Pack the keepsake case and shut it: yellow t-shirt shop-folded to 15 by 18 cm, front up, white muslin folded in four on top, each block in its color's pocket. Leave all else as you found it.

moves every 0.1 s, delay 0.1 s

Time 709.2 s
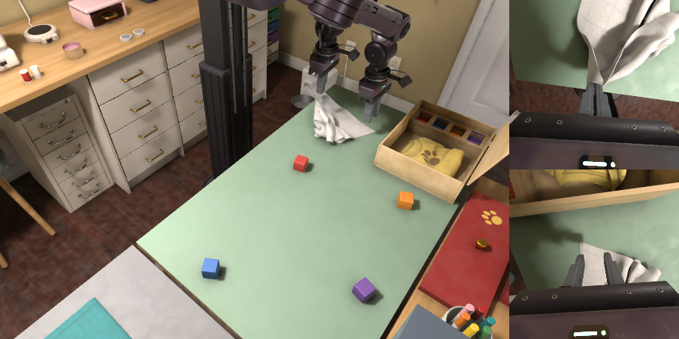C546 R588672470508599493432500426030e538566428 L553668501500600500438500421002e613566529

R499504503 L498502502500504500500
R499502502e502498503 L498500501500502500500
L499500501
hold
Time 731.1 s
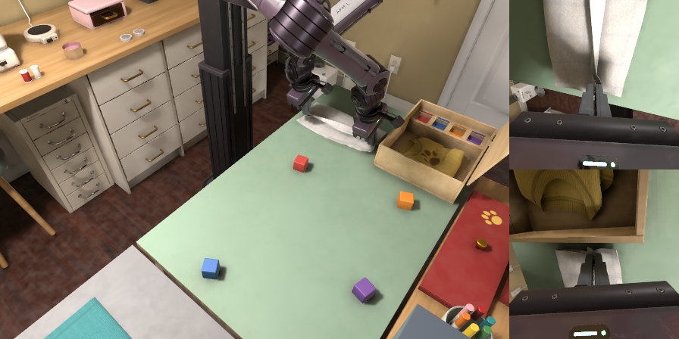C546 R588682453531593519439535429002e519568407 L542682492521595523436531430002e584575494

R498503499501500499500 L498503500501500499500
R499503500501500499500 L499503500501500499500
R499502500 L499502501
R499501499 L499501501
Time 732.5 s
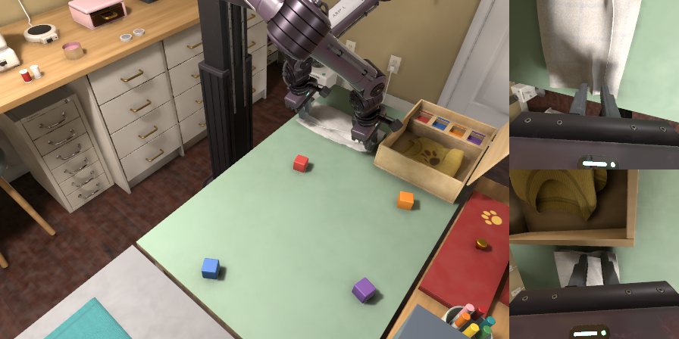C546 R587683452531593519440535428020e518569406 L541683491521595524436532430020e583576494

R497500499496501503500 L498500498496500503500
R495500497495501504500 L496500497496500504500
R494500495494501505500 L494500495495500505500
R494500494494501505500 L494500494495500504500
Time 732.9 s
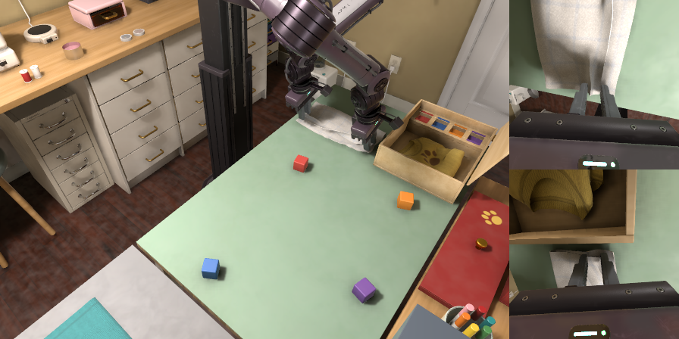C546 R586683451527595514437528427020e520568408 L540683490517597519434525429020e585576495

R494500494495500505500 L494500494495500504500
R493499494496500504500 L493499494496500503500
R493499494 L493499494497500502500
R492498494498500502500 L492498494498500502500
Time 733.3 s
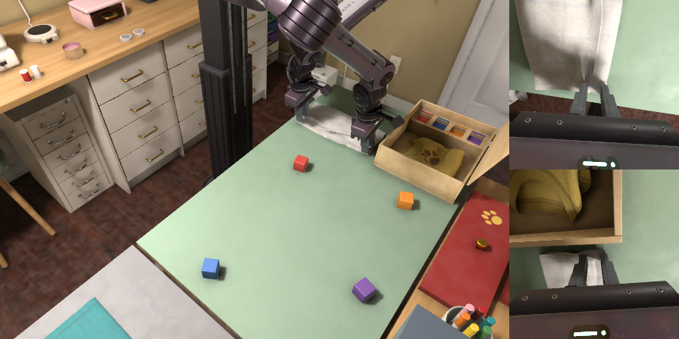C546 R583683448520598506435518426020e523567410 L537683487511599512433517427020e588575497

R491497493498500502500 L492498493
R493497494498501501500 L493497494499500501500
R495496495498501501500 L495496496498500501500
R497494497498501502500 L497494497498498501500
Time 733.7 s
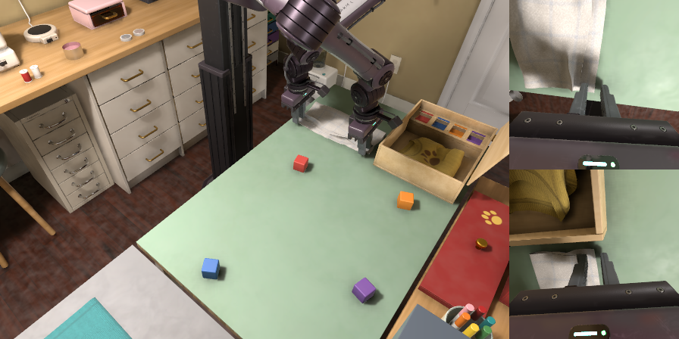C546 R580683445518598504434515426020e522566408 L534683483509599510433514427020e587575496

R498492498498503502500 L498492498498497502500
R498489500499505502500 L498490499498496502500
R498487500499507502506 L498488499498494501506
R498488499499508502500 L498488499498492501500
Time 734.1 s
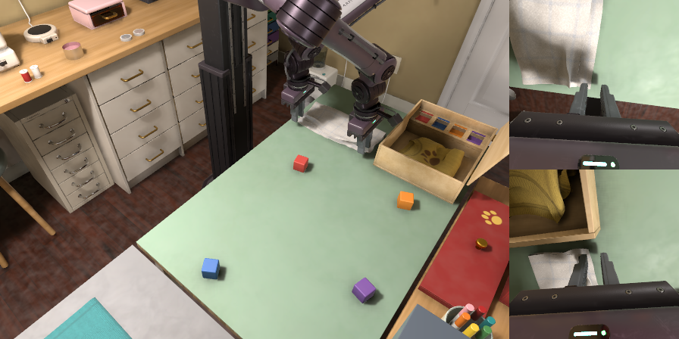C546 R579679444515599501431511429020e522564408 L533679482506600507436510424020e589574497

R498490499499508501512 L499490500498492501512
R498491500500508501500 L500492502498492501500
R498493500501508501511e501497500 L502493503498491500507
R497495501501509501500 L504494504498490501500
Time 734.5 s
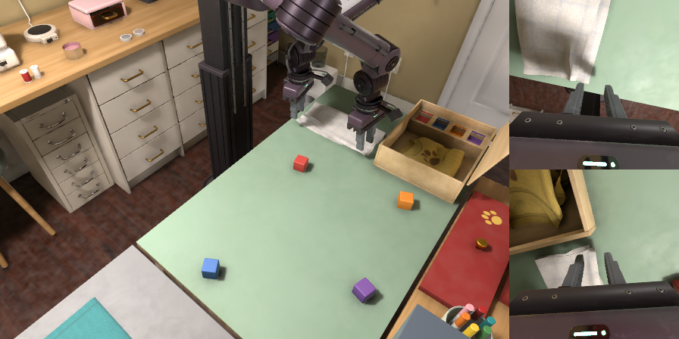C546 R578675443513599498422509438032e521562407 L533675482504600505445506417032e592573499

R496495501501510500507 L506495506498490501507
R495494501502511500500 L508495508498489501500
R495494502502512500500 L510495508498488501500
R495495502502512500500 L512495509498488501500
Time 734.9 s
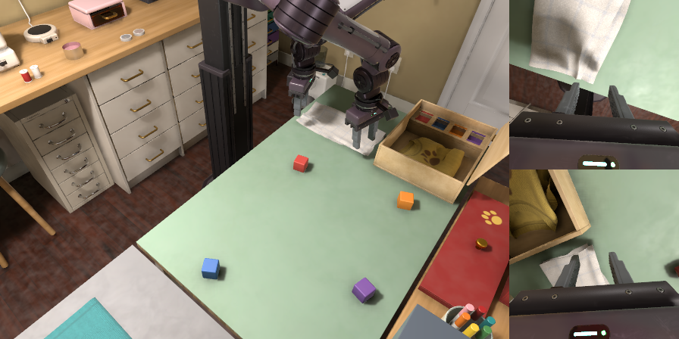C546 R577672443513599499414510450046e520562406 L536673484502600503459503409046e597572504

R495496502502513500500 L513495511498488501500
R494496503502513500500 L513496512498487501500e516494520
R493495504503513500500 L514496512499487501500
R494495503503513500500 L515496511499487501500
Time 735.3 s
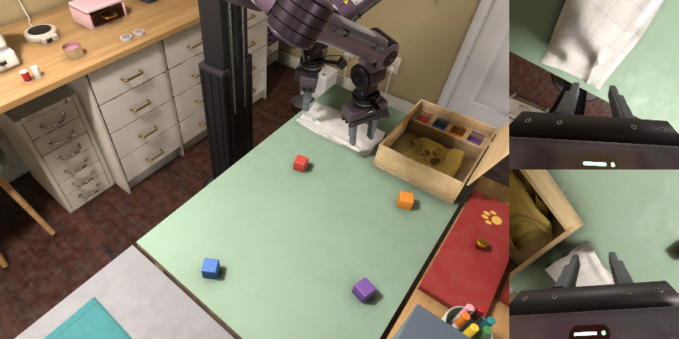C546 R575671444512599500406512468046e517563404 L541671488500600500477500403046e604571512

R494497503502513500500 L515497510498486501500
R494497503502513500500 L515497510498487501500
R493497504503513500500 L515497510499487501500
R493497505503512500500 L513498509499487501500
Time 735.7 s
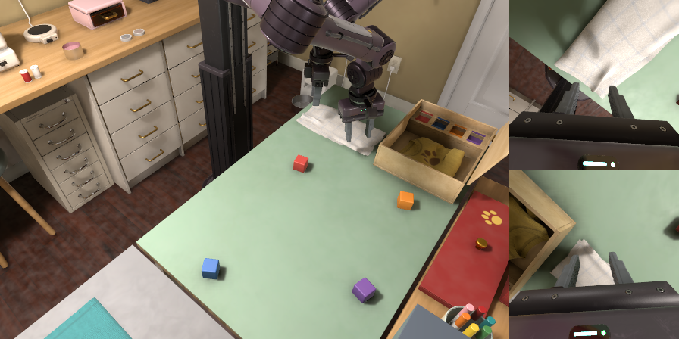C546 R572669445513599501401513489046e514564402 L548669492499600497497497400046e610569523

R493498504502512501500 L512498508499488501500
R494499504502511501500 L511499506499489501500
R494499505502511500500 L511499504499489500500
R494499505502511500500e499501500 L510500502499489500500
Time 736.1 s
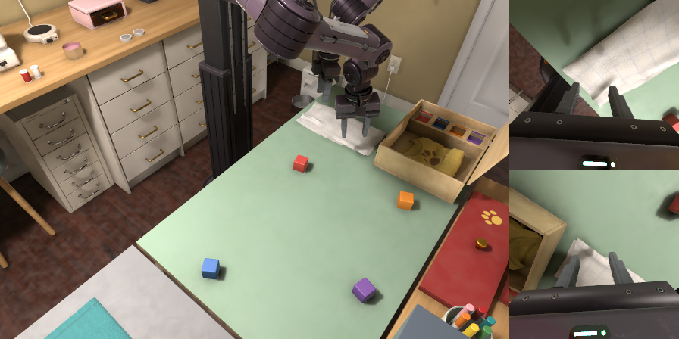C546 R570669447512599503401512507046e511566401 L554669495497600495516496401046e614567532

R493500506501510501500 L510500500499489501500
R493501508501510501500 L510501499499489502500
R492501510502511501500 L512501499499489502500
R491501510502512501500 L513501498499489501500
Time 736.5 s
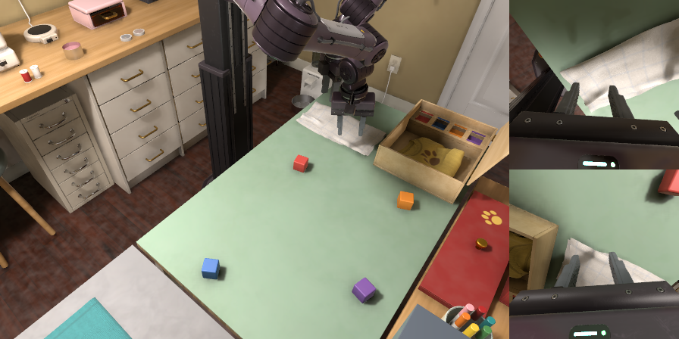C546 R567669449512599503403511524046e511567401 L559669495497600493533495406046e616567539

R491501511502512500500 L513502496499488501500e502496509
R491502512502511500500 L514502495500488501500
R491503512502511501500 L515502495500489501500
R491503512502511501500 L514502494499489502500
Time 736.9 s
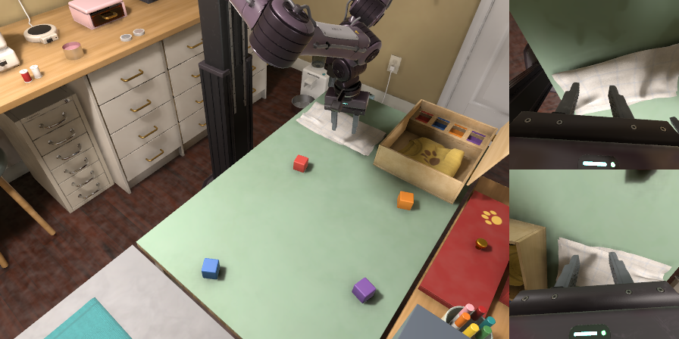C546 R564670454512599504409509541046e510571401 L565670494496600492549495413046e617566544

R491502512502511501500 L514503494499489502500
R492502512502510501500 L513503495499490501500
R492503511502509501500 L512502495499491501500
R492502510501508500500 L511502494499492501500
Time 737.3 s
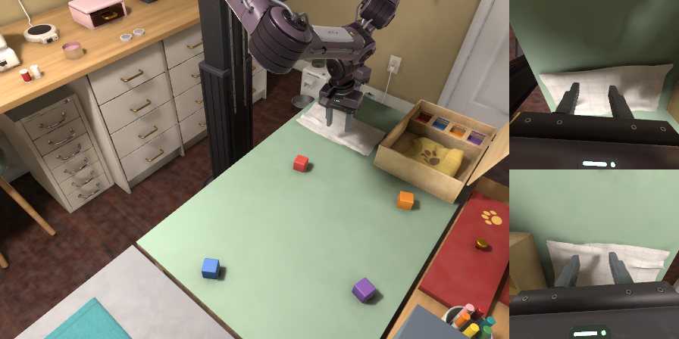C546 R561671459511599505417506555046e509574403 L572671491495599490563495422046e617566548

R493502509501507500500 L510502495500493501500
R494502508501506501500 L508501496500494501500
R495501507501505501500 L507501496500495501500
R496500505501503500500 L505501498500496500500
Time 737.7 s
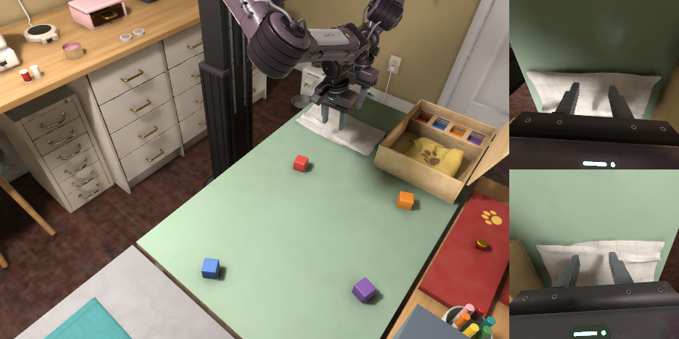C546 R558672463510599506424504565046e509577404 L577672489494599489571496430046e617566550

R497500503501502500500 L502500499
L500499499499499500500
hold
hold
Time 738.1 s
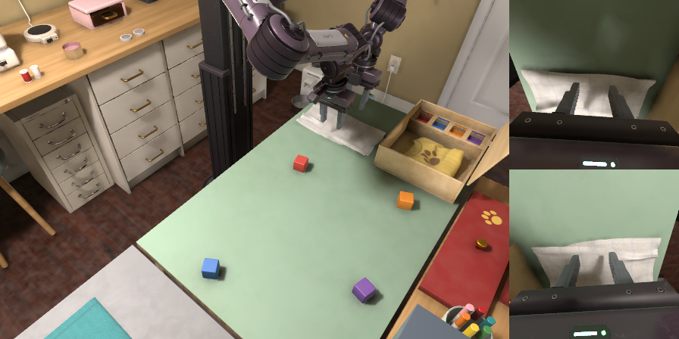C546 R557672465510599507426503567046e508578404 L578673488494599489574496433046e617566550

hold
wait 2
L499499499
hold
hold
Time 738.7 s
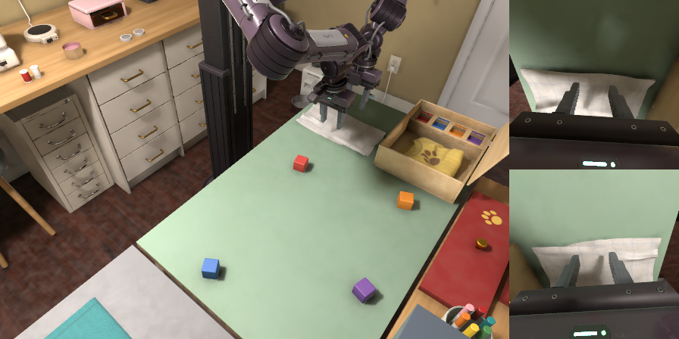C546 R557672465510599507426503567046e508578404 L578673487494599488574496433046e617566551

hold
R499503500 L498503500501500500500
R499507500500499500500 L497507500501499501500
R499511500501498501500 L497511500
R500513500501498501503 L497513500501498501503
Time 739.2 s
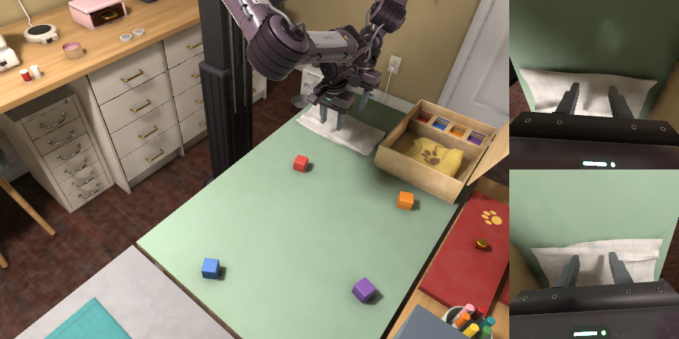C546 R557674464510599507426503567046e508578404 L578674487494599489574497433046e617567550

R500513500 L497513500
R499513500501499501500e503502503 L497513499501498501504e499505492
R500512500501499501500 L498512499
R500510499 L499510500
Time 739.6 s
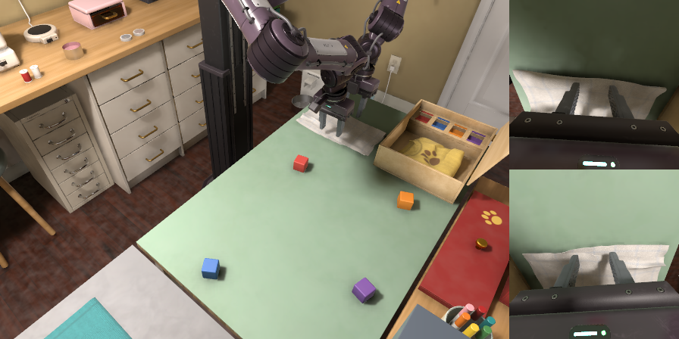C546 R557680465508599509424501565049e509580406 L577680487492599490576500435050e616570547

R499508500500499500500 L498508500
R499507500 L498507501
R499506501 L499506501
R499506501 L500505500
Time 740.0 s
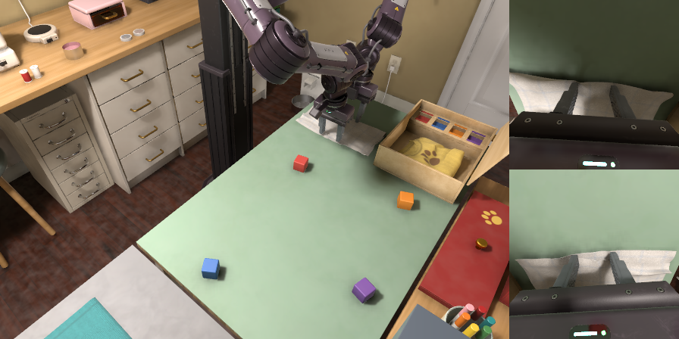C546 R558684464507599509423500564049e509582407 L577684487492599491576500435050e615573546

R499504500 L499504500
R499502500
R499502500 L499502500
L499502500
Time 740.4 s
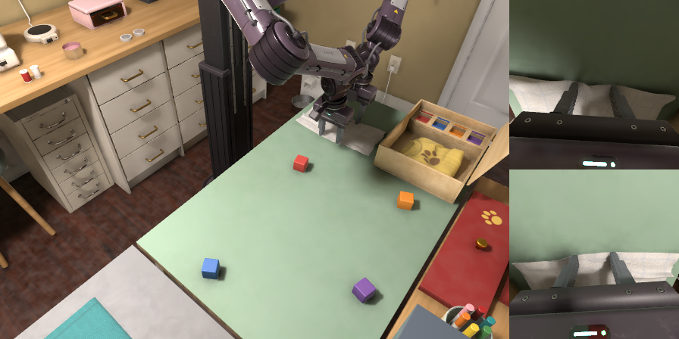C546 R558686464508599509423500564049e509583407 L577686487492599491576500435050e615573546

R499502500500500500491 L499502501500500500490
L499502500500500500490
L499502500500500500490
hold
